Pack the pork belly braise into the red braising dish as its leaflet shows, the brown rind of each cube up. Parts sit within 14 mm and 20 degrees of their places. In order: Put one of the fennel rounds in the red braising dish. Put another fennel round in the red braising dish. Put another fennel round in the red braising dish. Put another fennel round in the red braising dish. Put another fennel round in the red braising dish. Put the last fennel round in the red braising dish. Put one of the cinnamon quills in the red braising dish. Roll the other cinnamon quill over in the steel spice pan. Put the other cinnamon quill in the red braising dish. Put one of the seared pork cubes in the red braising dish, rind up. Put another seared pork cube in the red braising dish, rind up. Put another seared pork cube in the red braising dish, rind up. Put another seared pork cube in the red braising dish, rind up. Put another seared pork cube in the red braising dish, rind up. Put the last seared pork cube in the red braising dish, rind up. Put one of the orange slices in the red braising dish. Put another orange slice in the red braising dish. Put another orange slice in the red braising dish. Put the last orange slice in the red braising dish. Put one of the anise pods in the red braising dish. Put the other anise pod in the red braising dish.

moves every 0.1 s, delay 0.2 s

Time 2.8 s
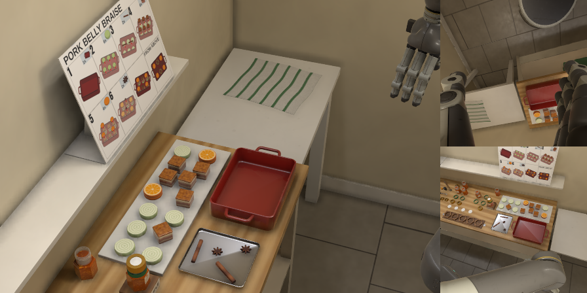C540 R626732597500600500439500421152t500408676i530590678m500590678r470590678e651630508

hold
Ri500503499r500503499
Ri500513494r500513494
Ri500520490r500520490
Ri500528482r500528482
Ri500522485r500522485
Ri500515489r500515489
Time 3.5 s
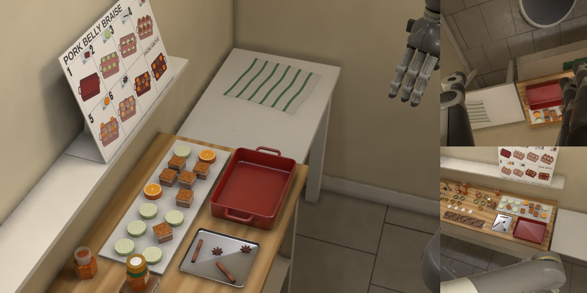C540 R626732597500600500439500421152t500408676i530605671m500590678r470605671e651630508

Ri500507494r500507494
hold
Rt500496498i500503497m500498500r500503497
Rt500493495i500497502r500497502
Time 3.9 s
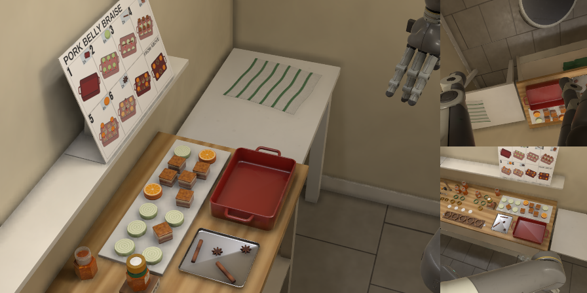C540 R626732597500600500439500421152t500407676i530623659m500590678r470623659e651630508

Rt500500499i500489509m500485505r500489509
Rt500507503i500492506m500484505r500492506
Rt500512505i500486510m500485504r500486510
Rt500511504i500485509m500491501r500485509
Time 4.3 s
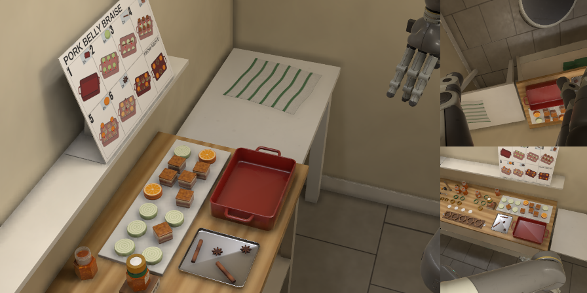C540 R626732597500600500439500421152t500404674i530614666m500583681r470614666e651630508

Ri500485509m500494500r500485509
Rt500506502i500485508m500494500r500485508
Rt500507501i500484507m500494500r500484507
Rt500507501i500484507m500494500r500484507
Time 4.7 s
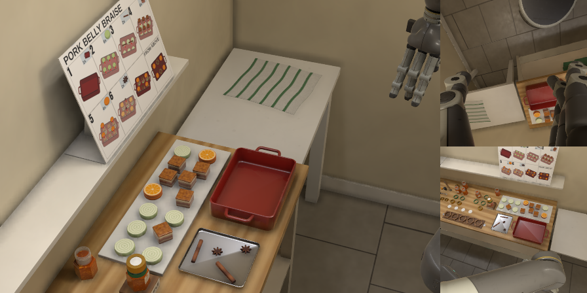C540 R626732597500600500439500421130t500416678i530594678m500569683r470594678e651630508

Ri500484506m500494500r500484506
Rt500506501i500483505m500494500r500483505
Rt500506501i500483504m500495499r500483504
Rt500507501i500483503m500495499r500483503
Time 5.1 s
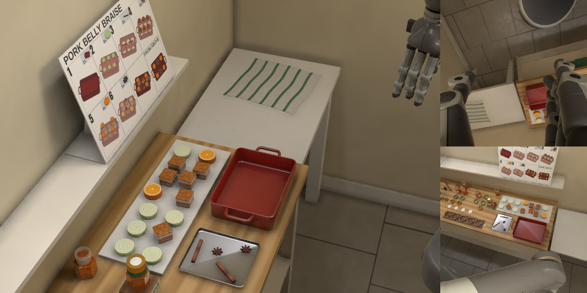C540 R626732597500600500439500421116t500423679i530575686m500562683r470575686e651630508

Rt500507500i500483503m500495499r500483503 B504500500
Rt500506500i500482502m500495499r500482502 B516500500
Rt500506500i500482501m500495499r500482501 B531500500
Rt500508499i500482501m500495498r500482501 B544500500
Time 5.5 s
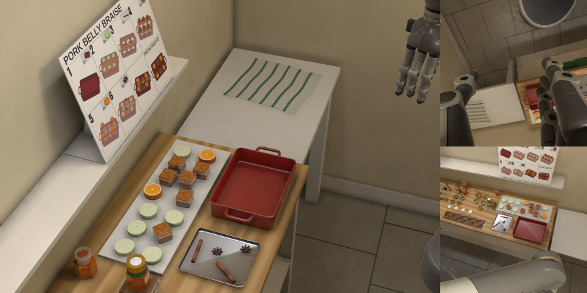C540 R626731598500600500439500421102t500430680i530555691m500556682r470555691e651630508

Rt500509499i500484500m500495498r500484500 B552500499
Rt500510498i500487499m500495498r500487499 B556500499
Rt500510498i500496500m500495498r500496500 B555500499
Rt500510498i500498499r500498499 B550500500
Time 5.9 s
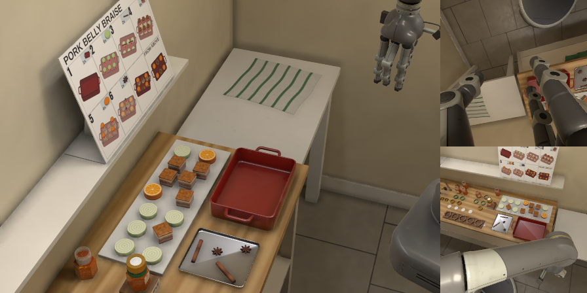C540 R609732611500600500439500421087t500439680i530533692m500549680r470533692e637630519

Rt500510497i500497499r500497499 B540500500
Ri500498499m500499500r500498499 B526500500
Ri500495499r500495499
Ri500494499r500494499
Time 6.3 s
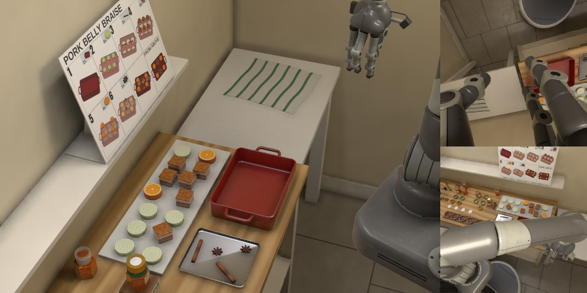C540 R593732623501600500439500421071t500450677i530527691m500545678r470527691e620630532

hold
Ri500495499r500495499
Ri500496499r500496499
Ri500497499r500497499
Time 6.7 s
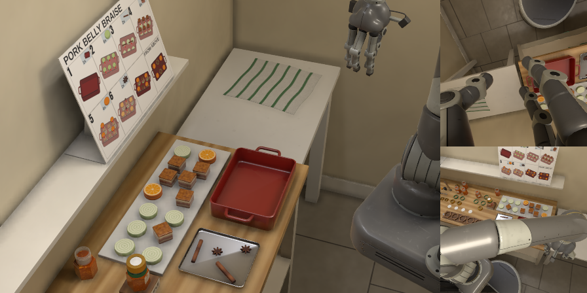C540 R593731623500600500438500421068t500453676i530522690m500545678r470522690e618630534

Ri500497499r500497499
Ri500497499r500497499
Ri500497498r500497498
hold
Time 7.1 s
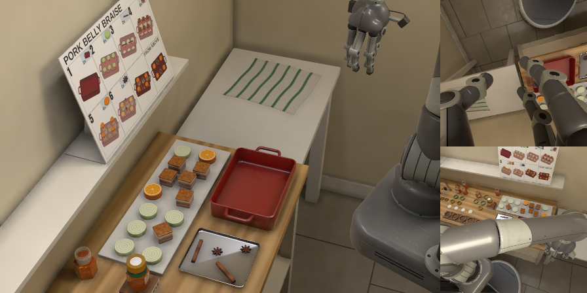C540 R593732624500600500438500421068t500453676i530518688m500545678r470518688e618630534

Ri500497498r500497498
R500502500i500495498r500495498
R500507500i500495498r500495498e500507500
R500512500i500495497r500495497e500513499
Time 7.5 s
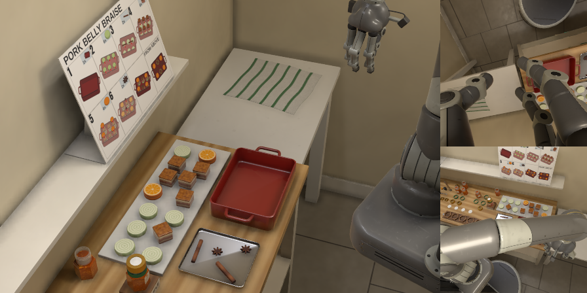C540 R593732624500600500438500421068t500453676i530514686m500545678r470514686e618630534

R500515500i500496498r500496498e500517499
R500518500i500496497r500496497e500519500
R500523500i500496497r500496497e500521501
R500527500i500496497r500496497e501522502
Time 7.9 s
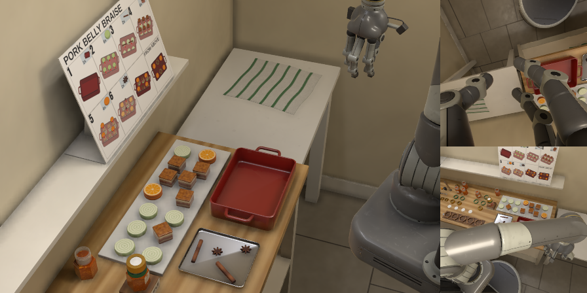C540 R593738624500600500438500421068t500453676i530508683m500545678r470508683e618635534

R500524500i500495497r500495497e500521501
R500520500i500495497r500495497e500520500
R500519500i500495497r500495497e500520499
R500520500i500496497r500496497e500521500
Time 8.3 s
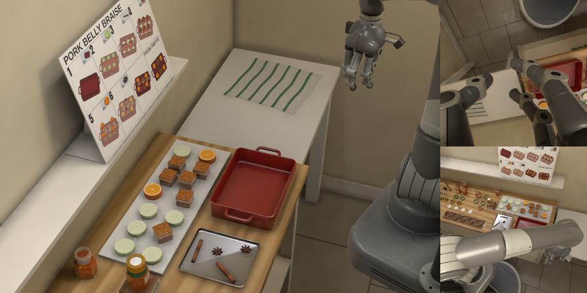C540 R593748624500600500439500421068t500453676i530502679m500545678r470502679e618644534

R500521500i500497497r500497497e500521500
R500520500i500497497r500497497e500520500
R500520500i500497497r500497497e500520500
R500519500i500497497r500497497e499520500
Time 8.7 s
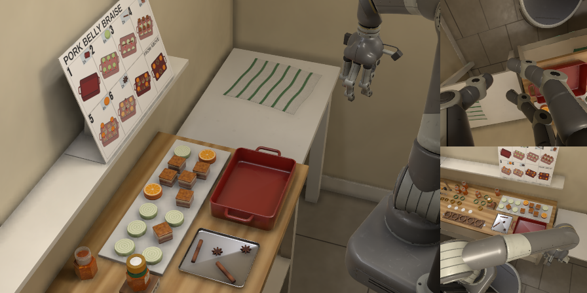C540 R593758624500600500439500421068t500453676i530497676m500545678r470497676e618653534

R500521500i500497496r500497496e500520500
R500520500i500497496r500497496e500520500
R500519500i500497496r500497496e500520499
R500519500i500497496r500497496e500520499
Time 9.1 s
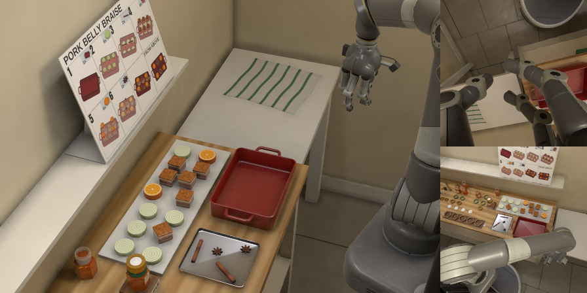C540 R593767624500600500439500421068t500453676i530493671m500545678r470493671e618662534

R500520500i500497496r500497496e500520500
R500520500i500497496r500497496e500520500
R500520500i500497496r500497496e500520500
R500519499i500497496r500497496e500520499
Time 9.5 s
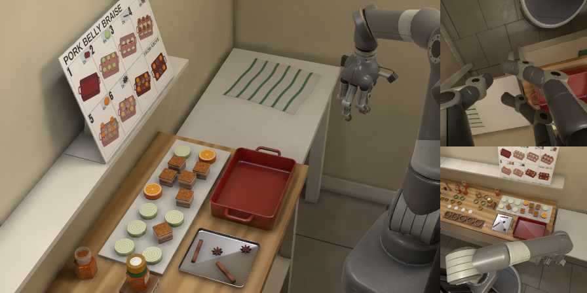C540 R593775624500600500438500421068t500453676i530489666m500545678r470489666e618671534

R500520500i500497496r500497496e500520499
R500521500i500498496r500498496e500520500
R500520500i500498496r500498496e500520500
R500519500i500498496r500498496e500520500
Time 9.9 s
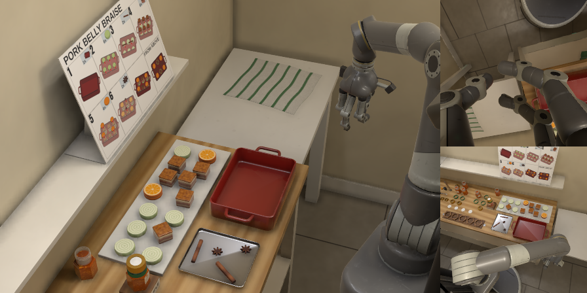C540 R593784624500600500439501421068t500453676i530486661m500545678r470486661e618680534

R500518500i500498496r500498496e500520499
R500515500i500498496r500498496e499520498
R500510500i500498495r500498495e499515498
R500505500i500498495r500498495e499508499
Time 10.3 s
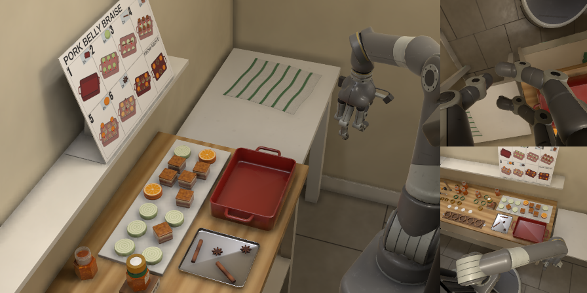C540 R593793624500600500439500421068t500453676i530483656m500545678r470483656e618689534

Ri500498495r500498495
Ri500499495r500499495
Ri500499495r500499495
Ri500499495r500499495
Ri500499495r500499495
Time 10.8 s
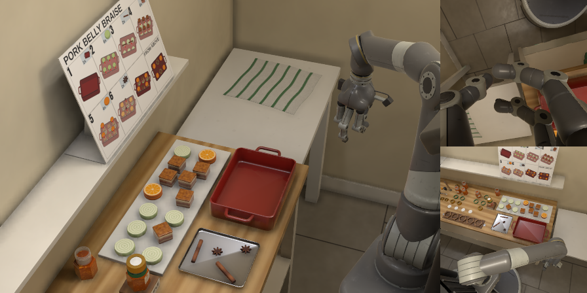C540 R593794624500600500438500421068t500453676i530480648m500545678r470480648e618693534

R496501497500501500500i500499495r500499495
R487501492500503500500
R475500485500506500500
R464499478499509499500
R457499474499511499500
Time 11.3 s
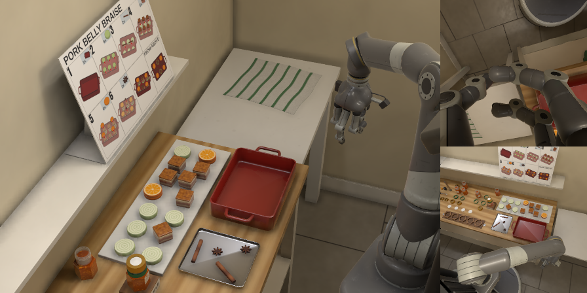C540 R589795621500600500436500423068t500453676i530479641m500545678r470479641e617693533

R452500471499513499500
R450500470498515500500
R451500470498517500500
R451500471498518500500
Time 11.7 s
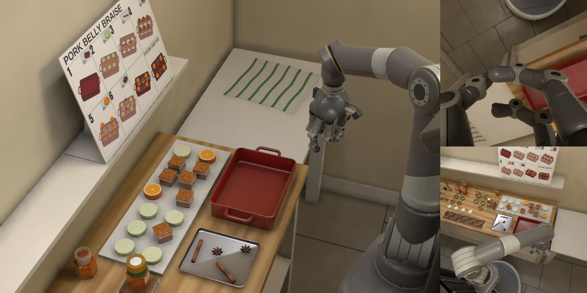C540 R570794609502600499423501436068t500453676i530479641m500545678r470479641e611691528

R450500470498518500500
R450500470497519500500
R451500470497519501500e495503513
R451500470498520501500
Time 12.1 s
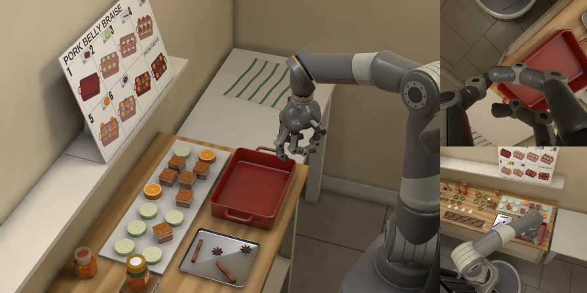C540 R547794596502600496408500460068t500453676i530479641m500545678r470479641e607691528

R452500471498521501500
R450500470498521501500
R451501470497521501500
R451500470497521502500
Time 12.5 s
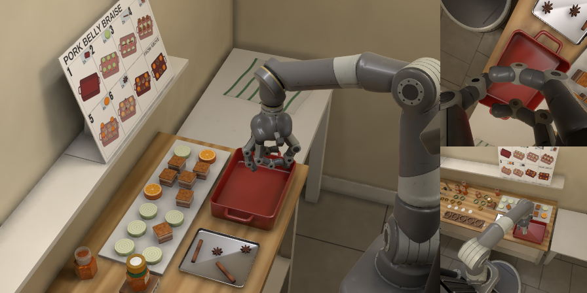C540 R526794583500600492400499490068t500453676i530479641m500545678r470479641e603693534

R451500471498521502500
R451500471498520502500
R451500470498520502500
R451500470499520502500
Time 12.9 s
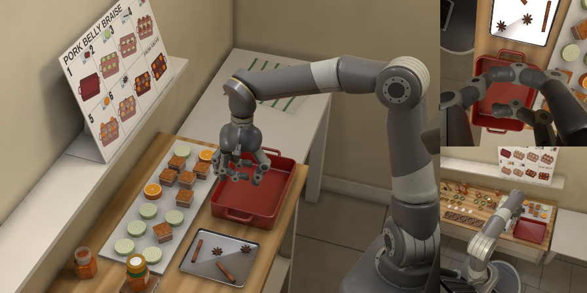C540 R504794570496599490402498522068t500453676i530479641m500545678r470479641e595696540

R451500470499520502500e474510507
R450500471499519502500
R451501472499518503500
R453508472499517503500
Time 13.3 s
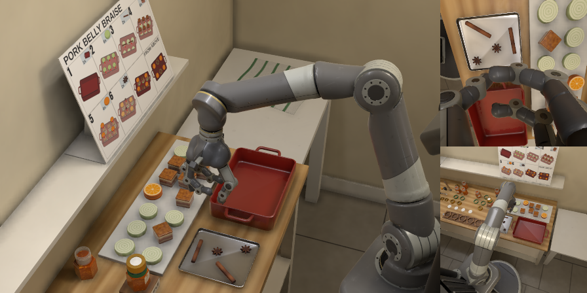C540 R482794556491599490414498551068t500453676i530479641m500545678r470479641e583700544

R458521475500516503500
R466534481500515502500
R476542486499513502500
R484541491500510503500
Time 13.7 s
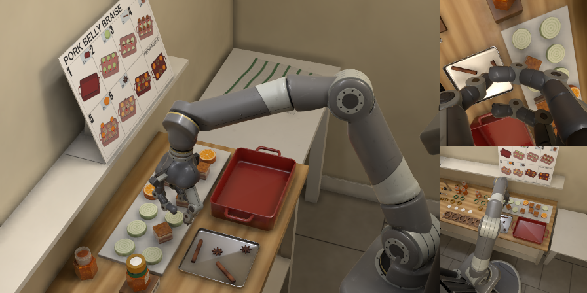C540 R462801544487599491429497571068t500453676i530479641m500545678r470479641e568706544

R489531495500507502500e488510504
R494519498500504502500e493507504
R498509500e498502502
Re501500501
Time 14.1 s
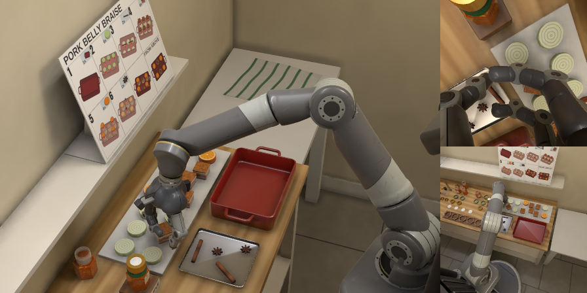C540 R455816540484598492440497580068t500453676i530479641m500545678r470479641e558713545

hold
R500500501
hold
R499500500
R496505498500501500500
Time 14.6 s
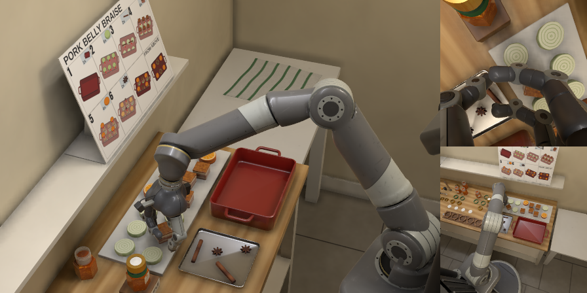C540 R454817540483598493440496580068t500453676i530479641m500545678r470479641e558713545

R491511496
R486517493
R484521493
R488522494
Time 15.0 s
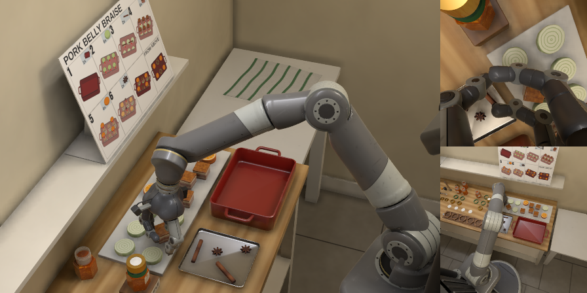C540 R452821539483598493441496581068t500453676i530479641m500545678r470479641e556715545

R493519497500500500500
R497515499
R499512499
R500507499
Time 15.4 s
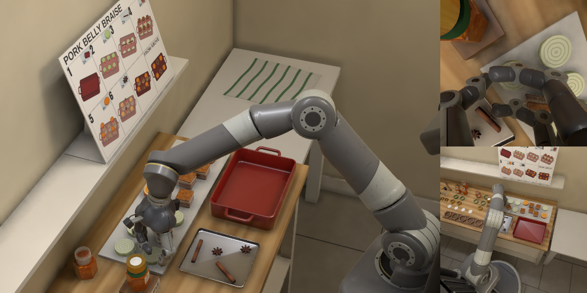C540 R447830537484598493441496581068t500453676i530479641m500545678r470479641e549721545

hold
Rt500500501
hold
Rm500493500
Rt500503500m500496501
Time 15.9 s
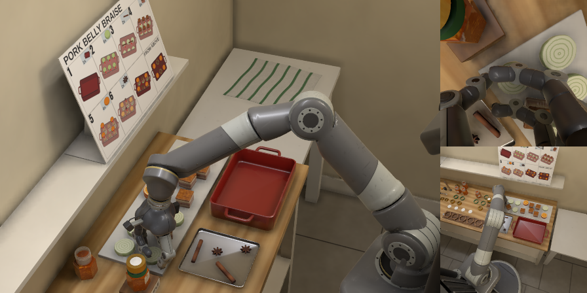C540 R447832537484598492441496580067t500454676i530479641m500545678r470479641e548722546

Rt500511500m500496502
Rm500496501
Rm500495501
Rm500494500
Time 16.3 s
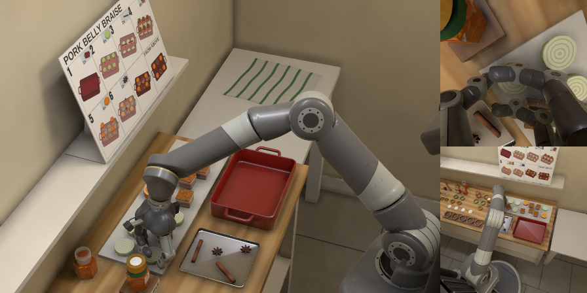C540 R447831536484598492441497580060t500457676i530479641m500540680r470479641e548722546

Rm500494500
Rm500493500
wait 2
R500494501
R500483501m500496499
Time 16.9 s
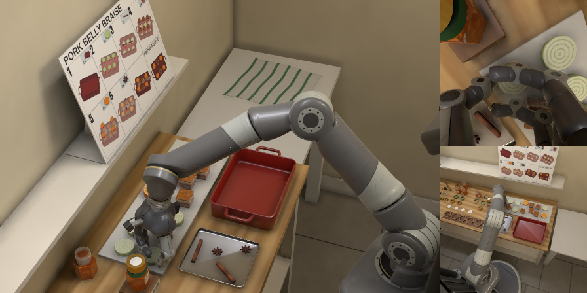C540 R447831536484598492441497581050t500461676i530479641m500535681r470479641e548722546

R501467501t500505500m500495499
R504458504501502500500t500506500
R514463517500507500500t500507499e521482500
R526474531499511500500t500508499
